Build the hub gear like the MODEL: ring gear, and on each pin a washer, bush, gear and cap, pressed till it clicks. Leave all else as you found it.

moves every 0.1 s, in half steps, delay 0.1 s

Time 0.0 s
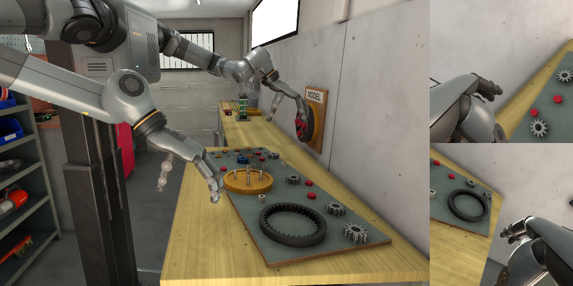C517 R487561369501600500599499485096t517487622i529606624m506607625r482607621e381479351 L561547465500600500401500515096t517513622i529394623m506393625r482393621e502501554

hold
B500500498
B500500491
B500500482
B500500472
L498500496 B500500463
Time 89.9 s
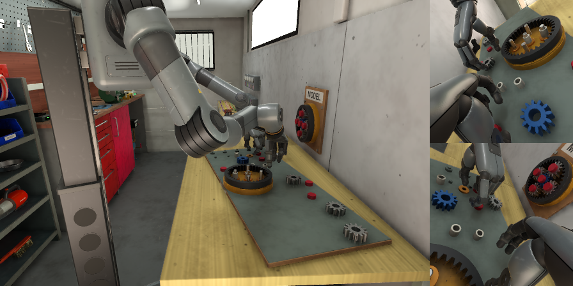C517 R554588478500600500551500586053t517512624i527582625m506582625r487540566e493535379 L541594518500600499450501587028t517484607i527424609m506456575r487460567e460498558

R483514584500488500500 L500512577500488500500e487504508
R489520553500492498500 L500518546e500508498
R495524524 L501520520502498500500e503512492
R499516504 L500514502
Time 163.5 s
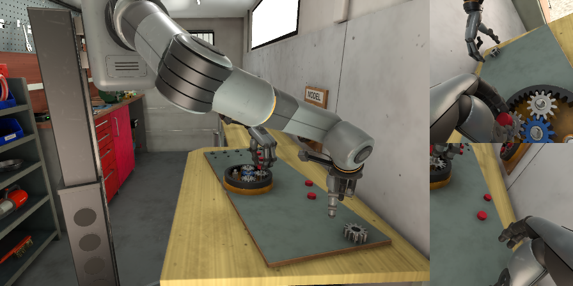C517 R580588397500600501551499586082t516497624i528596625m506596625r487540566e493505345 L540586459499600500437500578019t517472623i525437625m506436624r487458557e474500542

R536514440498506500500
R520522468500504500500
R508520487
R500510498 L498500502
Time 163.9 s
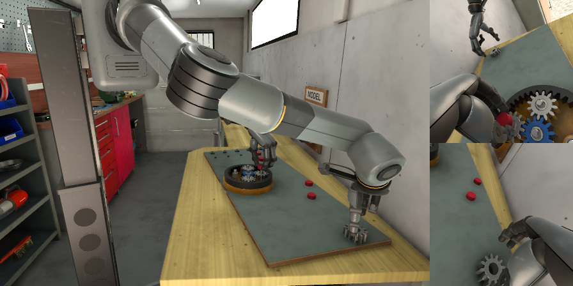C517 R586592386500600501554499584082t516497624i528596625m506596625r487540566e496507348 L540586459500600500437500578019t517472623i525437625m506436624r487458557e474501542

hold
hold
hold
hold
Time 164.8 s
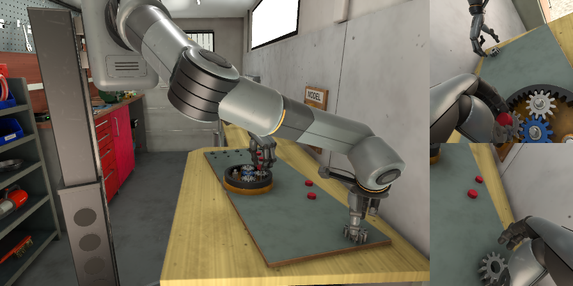C517 R586594386500600501553499585070t517503624i527589625m506591625r487540566e496509350 L539587459500600500437500578019t517472623i525437625m506436624r487458557e474501542

R500510500t500504500i500496500m500495500 L502508500
R500510500t500504500m500495500 L502508500
R500510500i500497500m500496500 L500508500
R500510500t500504500i500497500m500498500 L498510500
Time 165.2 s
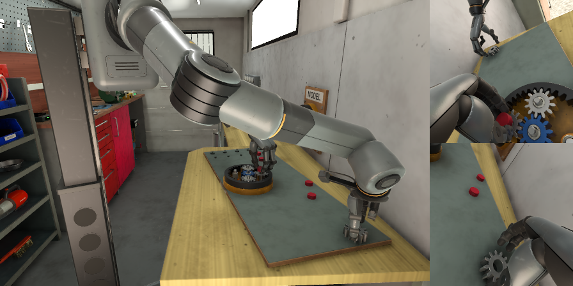C517 R587596386500600501553499585063t517507624i527586625m506587625r487540566e497510351 L540589459500600500437500578019t517472623i525437625m506436624r487458557e474502541

R500508500t500500499i500499500
R498508500t500503500i500498500m500498500 L500502500
R498506500t500499500i500501500m500499500
Rm500501500
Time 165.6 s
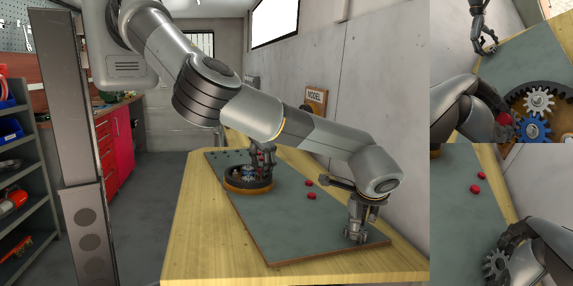C517 R587598386500600501553499585058t517509623i527584625m506584625r487540566e497511352 L540590459500600500437500578019t517472623i525437625m506436624r487458557e474503540

Rt500499500i500501500m500501500
hold
Rt500502500i500498500m500498500 Lt500489498i500507498m500506498r500499500
Rt500505500i500495500m500495500 L500498500t500496499i500503499m500502499
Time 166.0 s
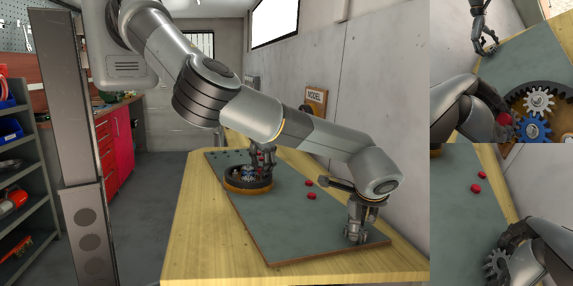C517 R587599386500600501553499585059t517509624i527584625m506585625r487540566e497512352 L540590459500600500437500578019t517472623i525437625m506436624r487458557e474503540

Rt500505500m500495500 Lt500501500i500499500m500499500r500501500
Rt500505500i500495500m500495500 L500498500i500498500r500501500
Rt500504500i500495500m500495500 L500498500t501501500i500498500m500498500
Rt500504500i500495500m500495500 L500494500t500501500i500498500m500498500
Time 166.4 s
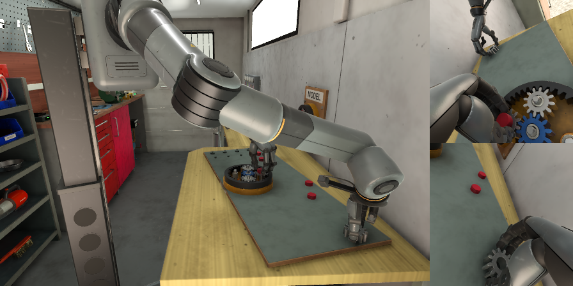C517 R587599386500600501553499585048t517514624i526579625m506579625r487540566e497512352 L540590458500600500437500578023t517474623i525435625m506435625r487458557e474503540

Rt500499500i500495500m500499500 L500490502i500498500
Ri500499500m500501500 L498484502t500501500
Rt500507499i500498500m500496499 L496480503t500500499i500497500m500499500r500501504
Rt501515498i500494499m500492498r500500497 L492486511t500499500i500498500m500499500r500501505
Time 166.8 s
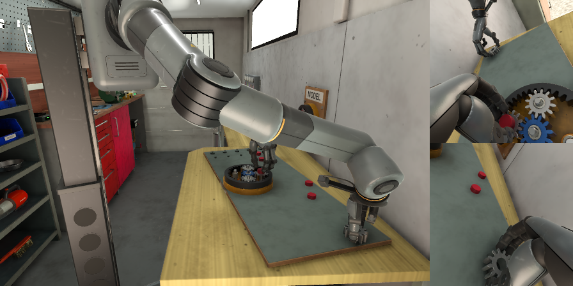C517 R587599386500600501553499585047t517513624i526575625m506578625r487540566e497512352 L539587459500600500437500578026t517475623i525433625m506433625r487458557e474502541

Rt501521496i499491498m500490497 L485494518t500500501m500499500r500501507
Rt501519497r500500497 L485502520m500499500r500500506
Rt501519496i499490498m500489497r500500497 L488506517t500501500
Rt502519497r500500497 L493512509
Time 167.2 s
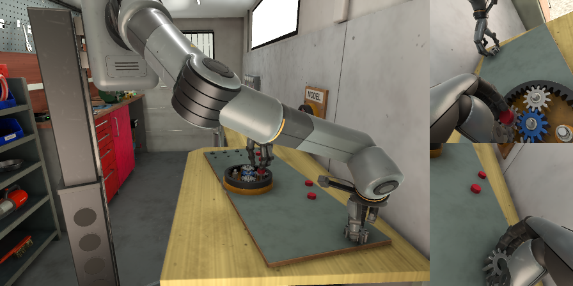C517 R586599386500600501553499585041t516517623i526574624m506576624r487540563e497512352 L537586462500600500437500578027t517475624i525431625m506432625r487460565e472501545

Rm500489498r500500497 L497518504r500500501
Rr500500497 L498522500
L498530502i500499500
Rt502517497i499492499m500491498r500501498 L497536506m500498501
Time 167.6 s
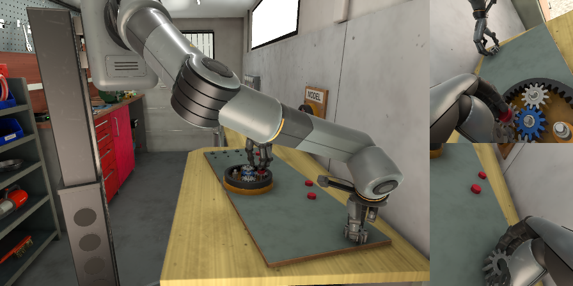C517 R586598386500600501553499585041t517517623i526573624m506575625r487541559e497512352 L537587462501600499437501578025t517475623i525434624m506434623r487459566e471502545

Rt501514498i500494499m500493498r500501498 L495540507i500496501m500497502
L495540507m500495503
Rr500501499 Li500494502m500494503
L495528509i501493503m500493504
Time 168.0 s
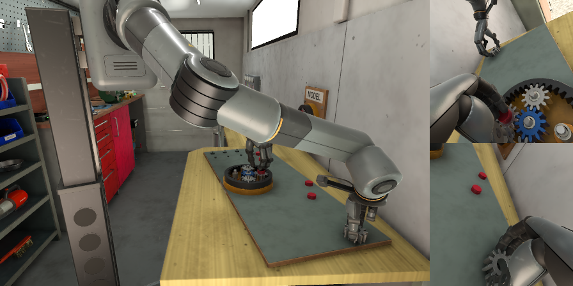C517 R586598386500600501553499585041t517517624i526573624m506575625r487542557e497512352 L537588462503600498438503578023t517475623i525436623m506436622r487459566e470503545

L495514509i501492503m500492504
L495502507i501492503m500492504
L497492504m500493503
L500492500e508484501
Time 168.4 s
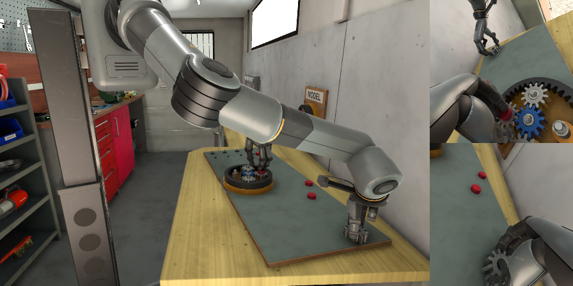C517 R587599386500600501553499585041t517517624i526573624m506575625r487542557e497512352 L536587463500600499437501578029t517475623i526430626m506430626r487459566e470502546

Li500501499m500499500e506488499
Li500504498m500504498
L498498500i500504499
R500498502 Lt500502500i500499499m500501498
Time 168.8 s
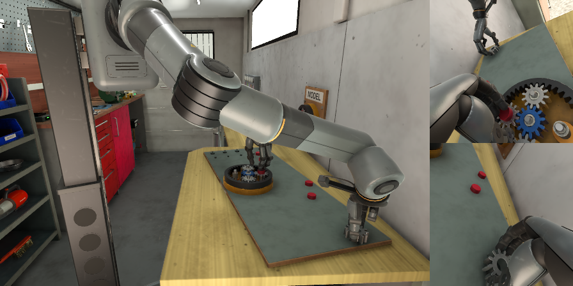C517 R587599386500600501553499585041t517517624i526573624m506575625r487542557e497512352 L536586463500600500437500578030t517475623i526430625m506429626r487459566e471500546

R500486502 L499486504t500508500i501493500m500493499
R498470502 L503472508m500493500
R488452511 L509474536500494500500
R476442527500498500500t501515498r500501500 L515490569500488500500
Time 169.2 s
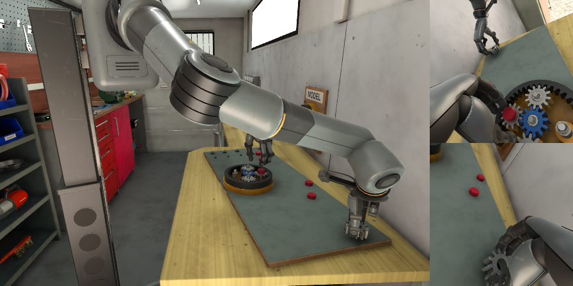C517 R586595386500600500553500585041t517517624i526573624m506575625r487542557e497510350 L537583464500600500437500578042t517482623i526424625m506424624r487459566e471498547

R457450551500492500500t502517497i499492499m500491498 L522504594500482500500
R438472568500484500500t502519496 L526516604500478500500
R431488578500478500500t502520496i499491498m500490497e484480482 L528520607500474500500
R431492577500476500500 L528522607500470500500
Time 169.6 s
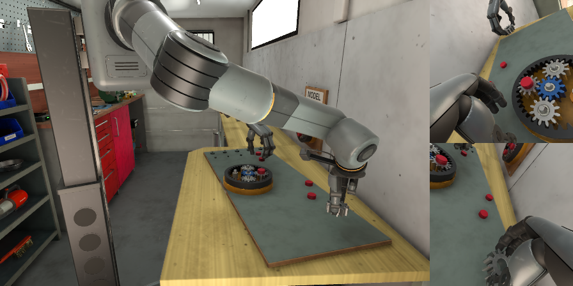C517 R576586398500600500546500589041t517517623i526573625m506575625r486543557e492504344 L542584484499600500426500568043t517483623i526424625m506424625r487459566e466496554

R431492575502476500500 L528520607500470498500
R429492575502474500500 L524520604500472498500e478502517
R431490577500472500500 L523520596500476500500e488496511
R431492577500472500500 L523520586500482500500
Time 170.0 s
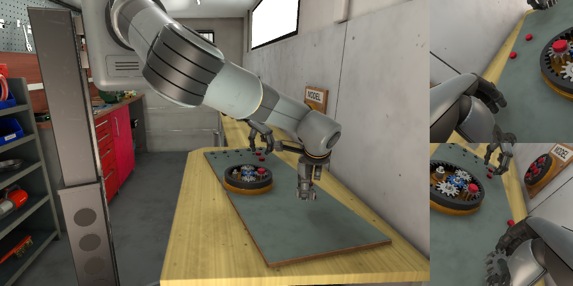C517 R561584414501600500528499596040t517517623i526573624m506575625r486543557e490501342 L548589507500600500414500550043t517483623i526424625m506423625r487459566e460497559

R433492578502472500500 L515524556500490500500
R431492577502470502500 L506526527502496500500
R429494575500470502500 L501520506502498500500
R429492575500472500500
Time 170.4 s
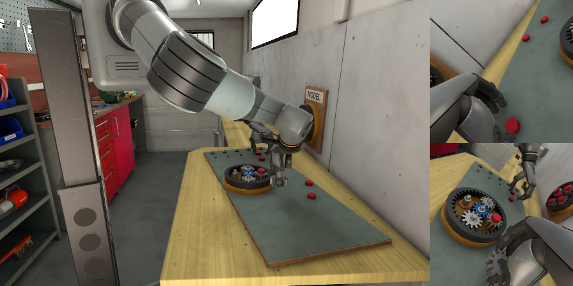C517 R546583431500600500507500600040t517517623i526573624m506575625r486543557e491504343 L551594517499600500410499544043t517483623i526424625m506423625r487459566e459498559

R429492577502472500500
R431492577500474500500
R431492577500476500500
R431492577502476500500
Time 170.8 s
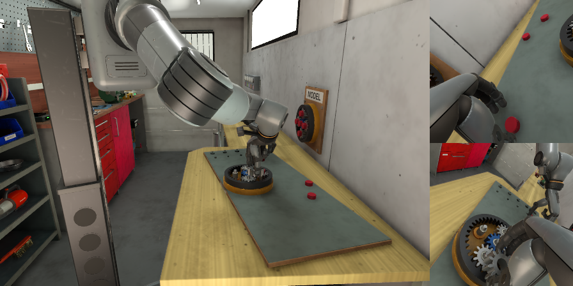C517 R531582447500600500487500599040t517517623i526573624m506575625r486543557e493510348 L551594517500600500410499544043t517483623i526424625m506423625r487459566e459499558

R436494570502480502500
R446496559500486502500
R465508538500490500500
R483518518
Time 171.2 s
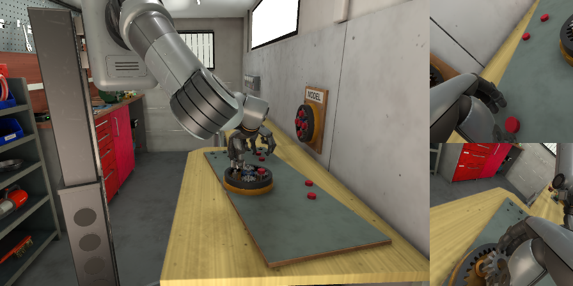C517 R518581461500600500474500596040t517517623i526573624m506575625r486543557e496517356 L551594517499600500410499544043t517483623i526424625m506423625r487459566e459499558

R496516503
hold
hold
R498498500
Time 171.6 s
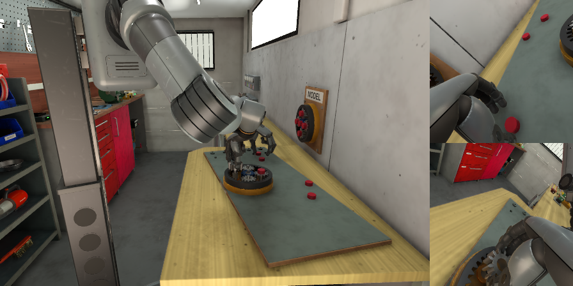C517 R517584462500600500472500596040t517517623i526573624m506575625r486543557e496520358 L551594517499600500410499544043t517483623i526424625m506423625r487459566e459499558

Lt500498500i500502500m500502500
R500502500500498500500 L500504500t500496500
R500508498500496500500 L500508500t500498500
R498510498500496500500 L500512500t500495500i500502500m500502500
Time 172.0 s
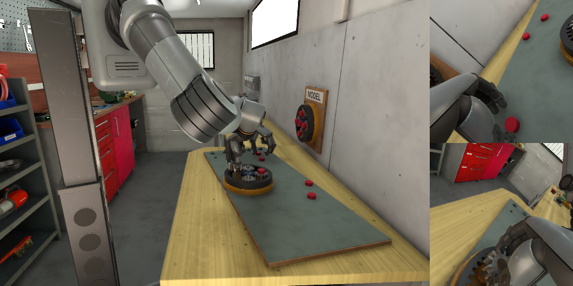C517 R517585462500600500472500596040t517517623i526573624m506575625r486543557e496520358 L551595517500600500410500544039t517481623i526425625m506425625r487459566e459499558

R498510498500496500500 L500512500t501489498i500506499m500506498r500500498
R500510500500496500500 L500510500t500499500i500501500m500501500r500500501
R500508500 L500510500t500503500
R500508502500498500500 L500510500
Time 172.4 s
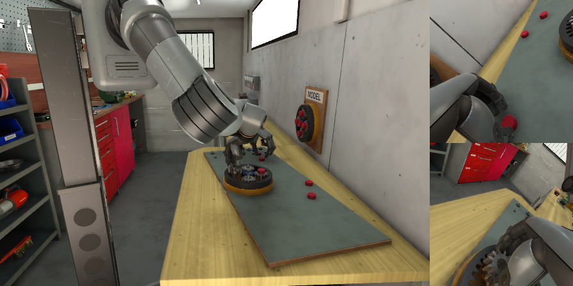C517 R517587462500600500469500595040t517517623i526573624m506575625r486543557e496520358 L551597517499600500410499544031t517475623i526428624m506428624r487459566e460500557

R500508502 L498510500
R500508502 L500510500
R500510500 L500510500t500501501
L500510500
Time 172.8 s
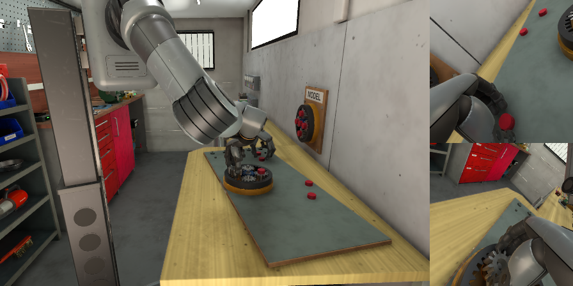C517 R517589462500600500468499595040t517517623i526573624m506575625r486543557e496521359 L551600517500600500410499544036t517479623i526427625m506427625r487459567e460502556

L500510502
L498508500
hold
hold
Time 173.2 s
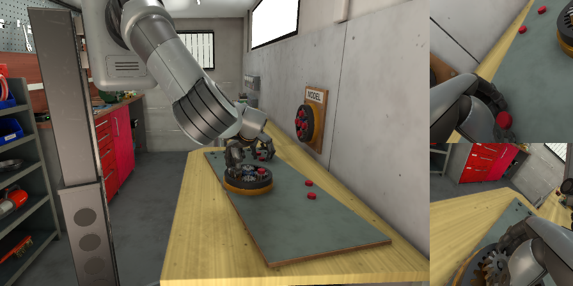C517 R517590462500600500468499595040t517517623i526573624m506575625r486543557e496521359 L551601517500600500410499544037t517480624i526427625m506427625r487459567e460503555

L500500500
hold
R500500500t501511498i500495499m500494498 Lt500494500i500505500m500505500
Rt500501500i500499500m500499500
Rt500499500i500501500m500501500 Lt500493500i500505500m500505500
Rt500499500i500502500m500502500 Lt500494500i500505500m500505500
Rt500499500i500503500m500502500 Lt500494499i500505500m500505500
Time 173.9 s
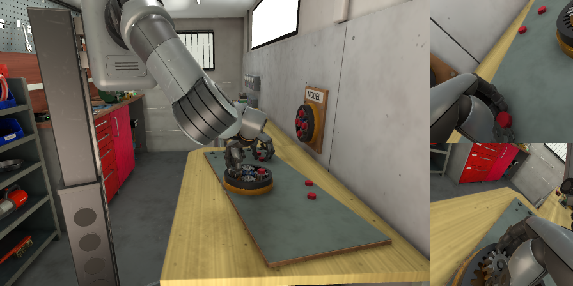C517 R517590462500600500468499595043t517515624i526573624m506576625r486543557e496521360 L551601517499600500410499544028t517476624i525432625m506432625r487459567e460503555

Rt500499500i500504500m500503500 Lt500493499i500505500m500505500
Rt500497500i501506500m500503500 Lt500498500i500503500m500501500
Rt500498500 Lt501494498i500502499m500503498r500500499
Rt500499500r500498504 Lt501487496i500505498m500505497r500500497
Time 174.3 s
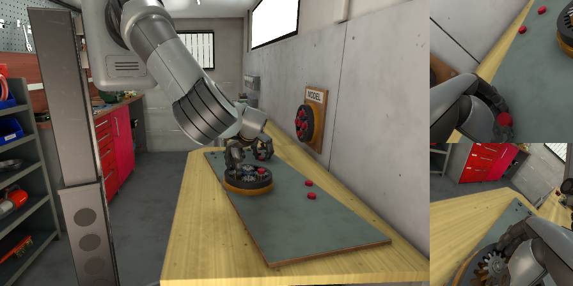C517 R517590462500600501468499595048t516513624i526577624m506579625r486543557e496521359 L551601517499600500410499544022t516473624i525435625m506435625r487459567e460503555

Rt500501500r500499505 Lt502482495i499507498m500507497
Rr500499505 Lt502484496r500500497
Rr500499505 Li499508498r500500497
Ri500500501r500499505 Lr500500497
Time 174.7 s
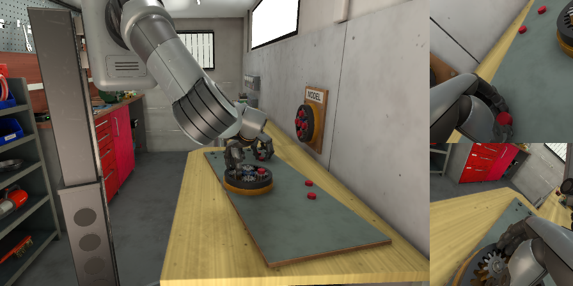C517 R517590462500600500468500595051t516513624i527580624m506580625r487542561e496521360 L551601517500600500410499544019t517471623i525435625m506435624r487459564e460503555

Rr500499504 Lt501485496r500500497
hold
R500494498t500501500m500499500 L500492500r500500497
R500480498t501506500i500497500m500497500 L500478498
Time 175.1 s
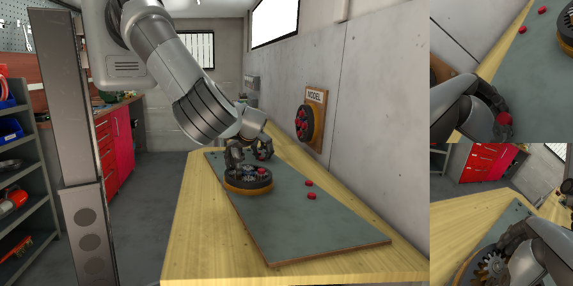C517 R517590462500600501468499595050t516513624i527580625m506580625r487540566e496521359 L551601517500600500410500544019t516471623i525435625m506435624r487459560e460503555

R511466493500502500500t501511499i500495499m500495499r500500497 L495460489
R534458484500508500500t501517498i499491499m500492498 L485444474r500499498
R558466474500516500500t500499500i500499500m500499500r500500501 L474442450
R573488465500526500500 L464460424
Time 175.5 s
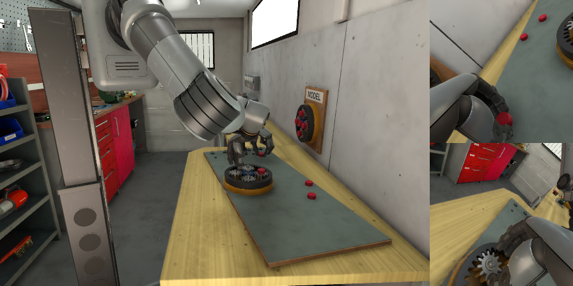C517 R520583461500600500471500596035t517523623i526575624m506575624r487540564e497518357 L549593515500600500410500544019t516471623i525435625m506435624r487459558e458500559

R580504462500534500500i500504500 L458476408r500499499
R578508462500536500500 L457482401
R571508465500536498500 L457484401e496530485
R567508467500536498500t500499500 L455486401e498530482
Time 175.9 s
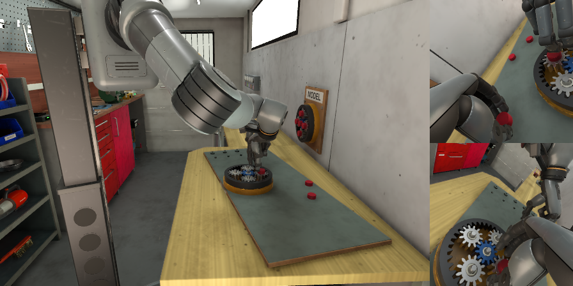C517 R536582453500600501493499600042t517518623i526576624m506576625r487540567e497515354 L541587496500600500410500544019t516471623i525435625m506435624r486458556e453505559

R565506468500536500500 L454486407e503530478
R567506471500536500500 L459488416e503528476
R567508469498536498500 L469498433e505526476
R567508469498536498500 L483514461
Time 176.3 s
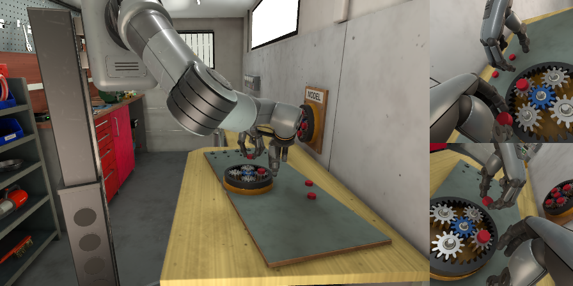C517 R551584446500600501520499598043t517517623i526577624m506576625r487540567e495515353 L532583476500600500410500544019t516471623i525435625m506435624r486458556e454512554

R569508467500536500500 L492520485
R573506465500536500500
R573512467500534498500 L500504500
R567524469498528498500
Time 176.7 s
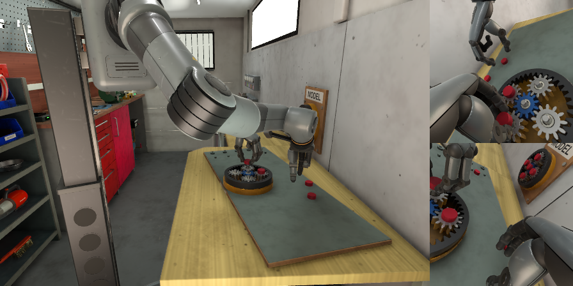C517 R566586439500600501546500589043t517517623i526577624m506576625r487540567e495517355 L529586471500600500410500544019t516471623i525435625m506435624r486458556e454515552

R550532474498520500500
R526532489500510500500
R506526497
hold
